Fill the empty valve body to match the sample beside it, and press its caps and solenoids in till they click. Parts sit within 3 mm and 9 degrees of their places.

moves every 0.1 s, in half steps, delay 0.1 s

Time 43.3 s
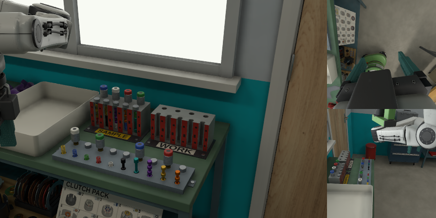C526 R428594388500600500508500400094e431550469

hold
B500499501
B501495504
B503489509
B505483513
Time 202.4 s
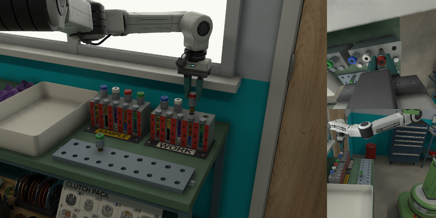C526 R527619518500600500593500463027e452551484

R500522498
R498532500
R500540500
R500538500
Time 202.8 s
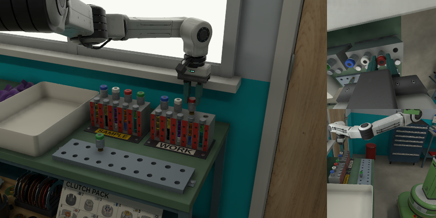C526 R527624517500600500593500463027e452553483

R500532498
R500526500
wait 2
R500512500
R500502500500500500510
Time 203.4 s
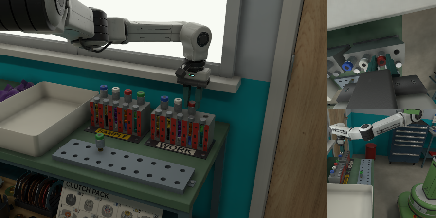C526 R527627517500600500593500463027e453555482

R500500500500500500506
hold
hold
R500494500
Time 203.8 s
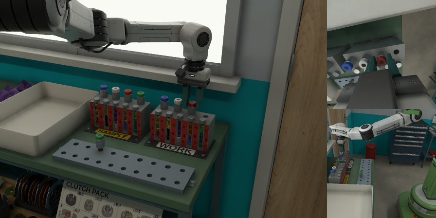C526 R527627517500600500593500463033e453555482

R498474498
R496450499e487472512
R490424497e480458517
R477408493500500500503
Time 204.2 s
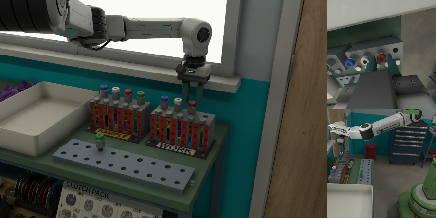C526 R526622517500600500593500463033e452553483

R449416481
R422442472
R405482468
R398514465e398516479
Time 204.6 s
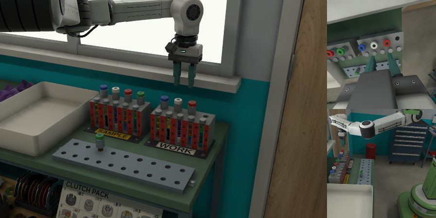C526 R517606514500600500593500463036e439546485

R398536463e399522471
R398542465
R400546465
R400546465
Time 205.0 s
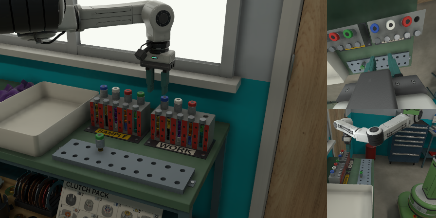C526 R495611507500600500593500463036e417551479

R401546467
R403544467e418516442
R403544467e419508440
R403546467
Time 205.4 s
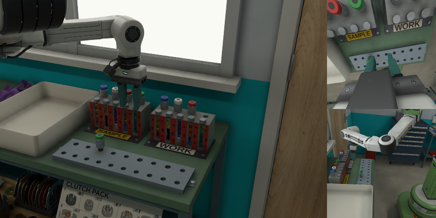C526 R475621500500600500593500463036e398556467

R411550470
R426552474
R453550484
R479542493500500502500
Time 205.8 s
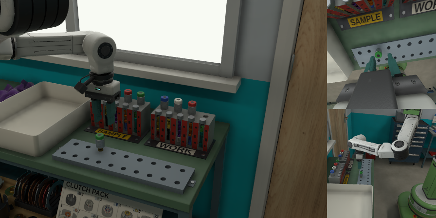C526 R456631493500600500593500463036e384560454

R496528499
R498514500
R500504500
hold
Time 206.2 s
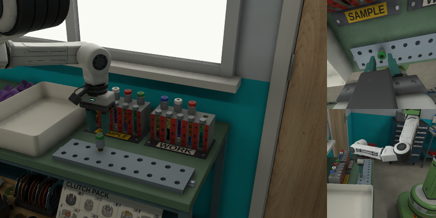C526 R453638493500600500593500463036e384562451

hold
R500500500
hold
R500504500
R502512498
R502524498
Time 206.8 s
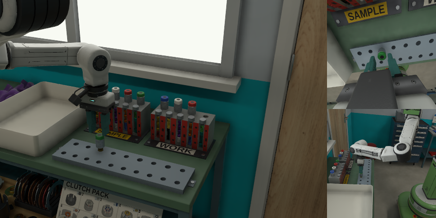C526 R453638493500600500593500463036e384563451

R502534500
R500532500
hold
hold
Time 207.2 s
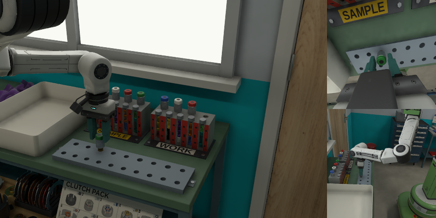C526 R454645492500600500593500463036e385566450

hold
R500500500500500500480
hold
hold
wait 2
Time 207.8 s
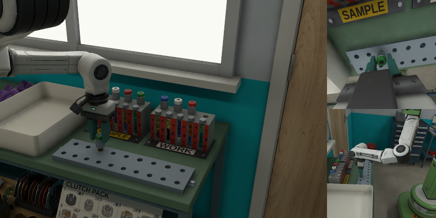C526 R454645492500600500593500463028e385566450

hold
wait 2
R500486500
R500464500e493478509
R506436503
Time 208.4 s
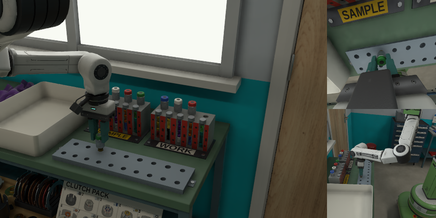C526 R454644492500600500593500463027e385566450

R521412505
R542408511
R567418515
R588436520e560474569
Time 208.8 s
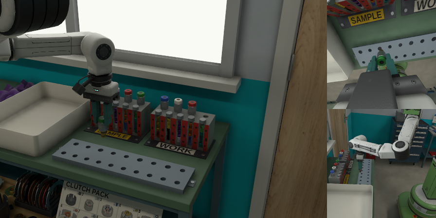C526 R458628494500600500593500463027e386559455

R600452523
R604464524
R606468524
R606466526
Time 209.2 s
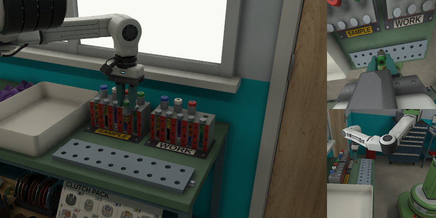C526 R478617498499600500593501463027e401555470

R606466526e595478550
R606466526e595474544
R606466526e600476537
R604466524e601476531
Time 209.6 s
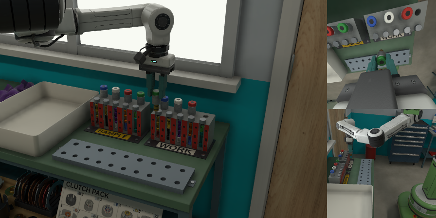C526 R500610504499600500593501463027e421551480

R604466524e602472525
R606474526e607476516
R606488526e610480507
R592518522e598496497
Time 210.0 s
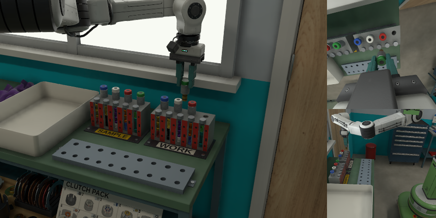C526 R523604509499600500593500463027e444546486

R567554515e573516488
R540570509e547528486
R517560506e523526489
R503540504
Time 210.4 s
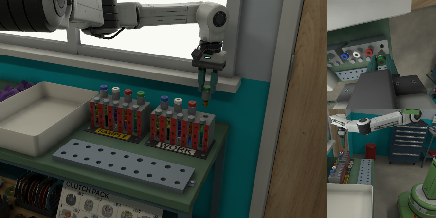C526 R538612512499600499593500463027e461548484

R496522501
R498512498
hold
hold
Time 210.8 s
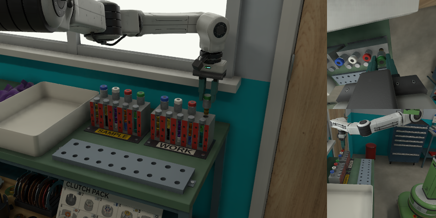C526 R538618513500600500593500463027e462550483

hold
hold
hold
R500496500
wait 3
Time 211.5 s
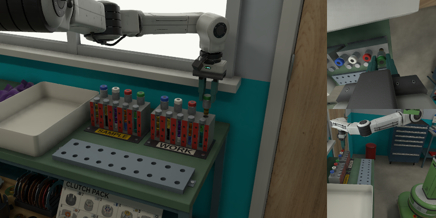C526 R538618513500600500593500463027e462550483

R500502500
R500506500
R500514498
R500522498
R500532500
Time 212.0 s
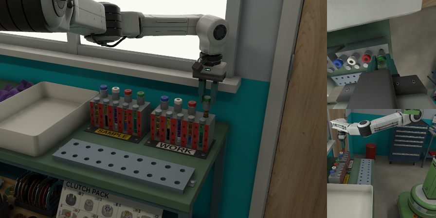C526 R538621513500600500593500463027e462551483

R500538500
R500538500
R500532500
R500524500
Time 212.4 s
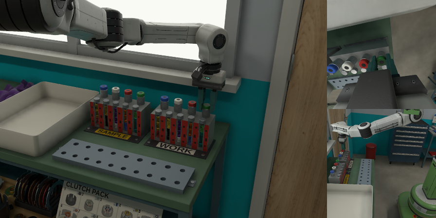C526 R538627513500600500593500463027e463555481

hold
R498524500
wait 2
R500512500
R498502498500500500510
R498500498500500500506
hold
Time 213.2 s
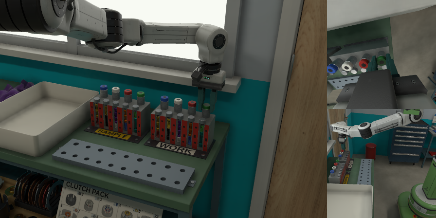C526 R538627513500600500593500463027e463555481

hold
R500496500
R500478500e497484506
R500458500500500500540e491476509
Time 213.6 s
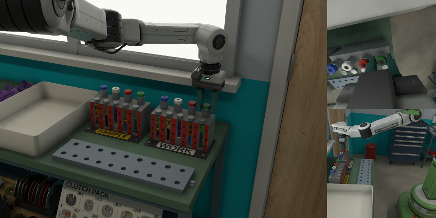C526 R538627513500600500593500463033e463555481

R489436493500500500540e480470515
R476426485500500500540e460470516
R452430474500500500540
R435444464500500500540
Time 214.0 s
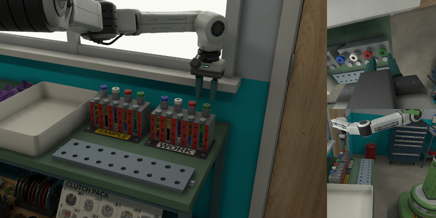C526 R535615511500600500593500463040e458549484

R424452458500500500540
R421454456498500500536
R428458459e423488498
R439464466
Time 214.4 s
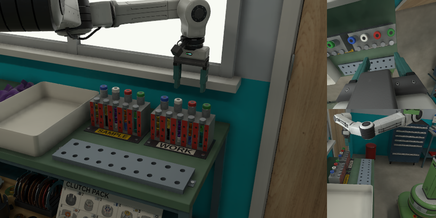C526 R521604503500600500593500462076e440548485

R456474474
R469484482
R483490490
R491494495
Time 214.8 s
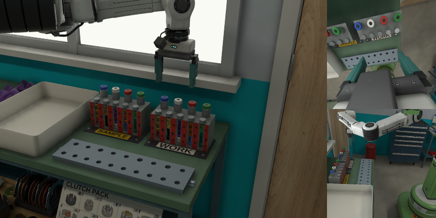C526 R511598497500600500593500463094e429546484

R497498496
hold
hold
hold
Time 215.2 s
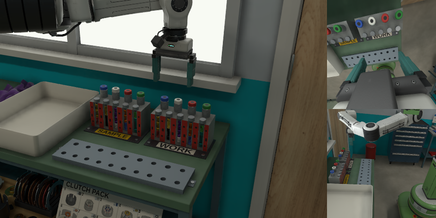C526 R510598497500600500593500463094e428546484

hold
hold
hold
hold
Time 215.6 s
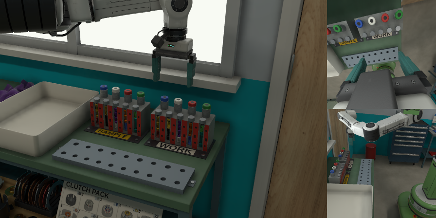C526 R510598497500600500593500463094e428546484

hold
hold
hold
hold
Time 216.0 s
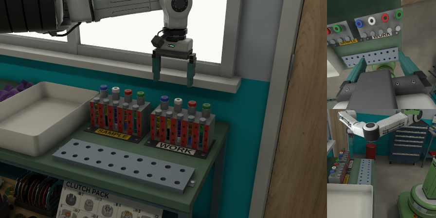C526 R510598497500600500593500463094e428546484

done
